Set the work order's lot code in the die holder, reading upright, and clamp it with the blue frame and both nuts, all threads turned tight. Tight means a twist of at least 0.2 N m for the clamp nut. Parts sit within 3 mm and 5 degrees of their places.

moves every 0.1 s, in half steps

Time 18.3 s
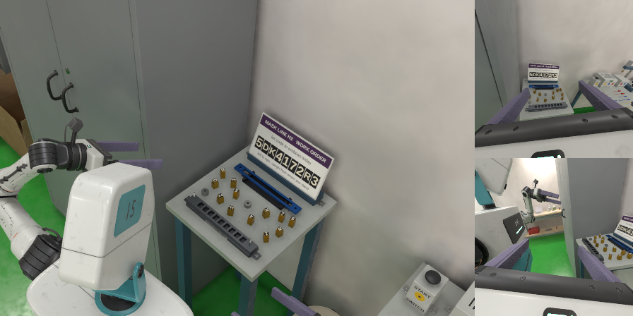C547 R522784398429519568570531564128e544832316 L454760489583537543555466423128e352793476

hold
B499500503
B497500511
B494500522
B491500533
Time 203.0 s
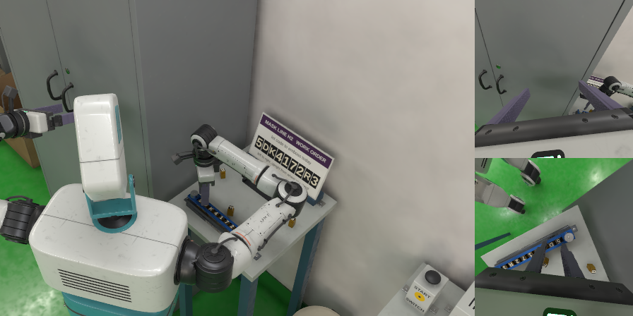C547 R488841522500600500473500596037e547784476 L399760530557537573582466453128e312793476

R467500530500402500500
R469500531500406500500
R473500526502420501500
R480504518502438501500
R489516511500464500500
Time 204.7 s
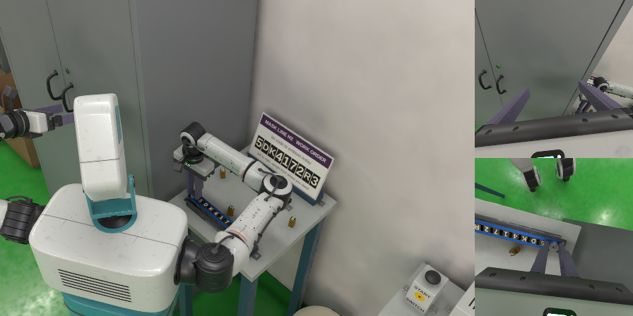C547 R480847529500600500427500568025e538785482 L399760530557537573582466453128e312793476

R500500500500602500500
R501500498500602500500
R501500498500602500500
R501500498500602500500
R499500497500602500500
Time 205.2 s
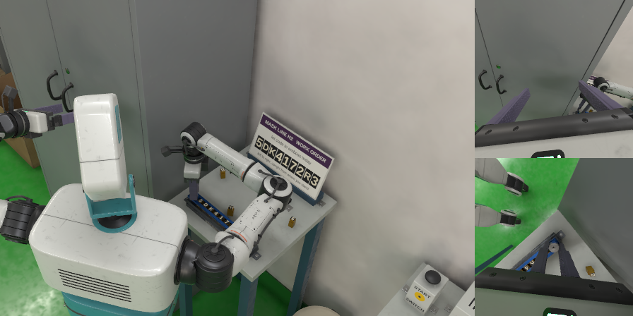C547 R480847529500600500506500600025e538787482 L399760530557537573582466453128e312793476

R499500497500602500500
R499500497500602500500
R499500497500602500500
R499500497500602500500
R498500499500602500500
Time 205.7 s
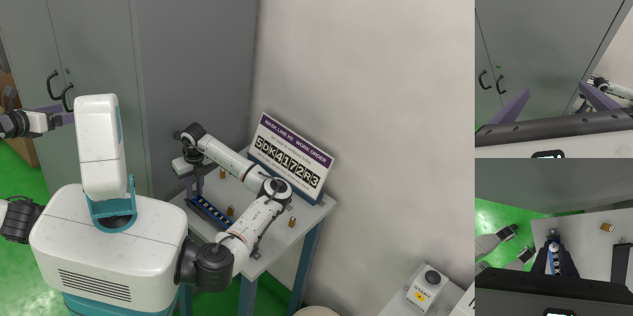C547 R480847529500600500590500543025e538789482 L399760530557537573582466453128e312793476

R498500499500604500500
R498500499500604500500
R498500499500602500500
R497500501500602500500
R497500501500602500500
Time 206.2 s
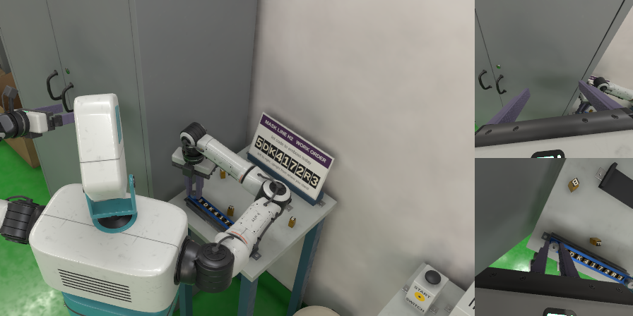C547 R480847529500600500586500449024e537791482 L399760530557537573582466453128e312793476

R497500501500600500500
R500500500500590500500
R499500502500576500500e503496499
R499500502500568500500e504488500
R500500500500568500500
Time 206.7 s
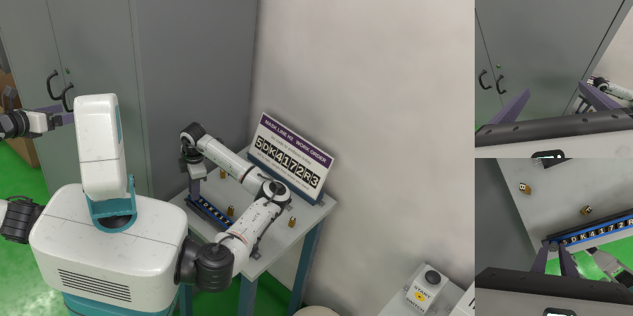C547 R480847529500600500527500404025e537792482 L399760530557537573582466453128e312793476

R500500500500568500500
R502500501500568500500
R502500501500566500500
R500500500500562500500
R498500499500538500500
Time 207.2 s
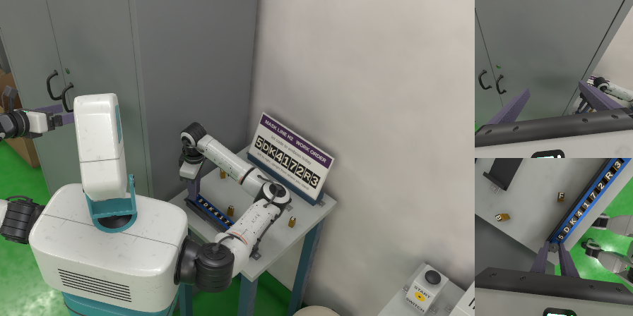C547 R480847529500600500469500405025e537793482 L399760530557537573582466453128e312793476

R498500499500514500500
R500500500
hold
R500500500500502500510
R500500500500502500507
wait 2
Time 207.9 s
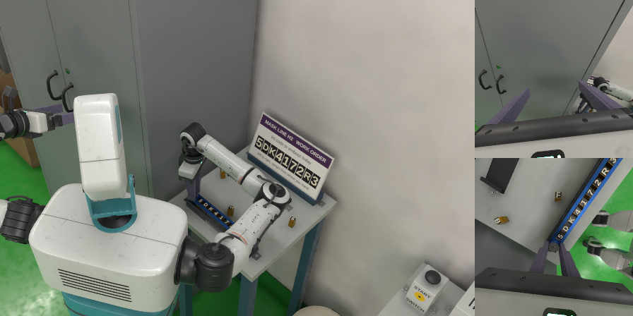C547 R480847529500600500467500406032e537793482 L399760530557537573582466453128e312793476

hold
R500500500500500500500
R500500500500492500500
R500500500500456500500
R500500500500418500500
